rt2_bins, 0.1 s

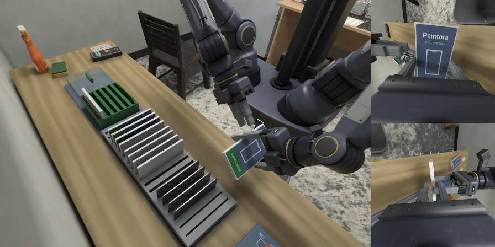R 358 98 995, 0 71 -71, 1 71 71, 24. L 387 160 946, 0 -70 -71, 0 71 -70, 85. Base. Camera 777 316 1449, -45 -52 -73, -77 64 2

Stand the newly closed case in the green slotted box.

0 127 130 126 128 127 128 198 128 128 128 128 128 128 76 128 128 128
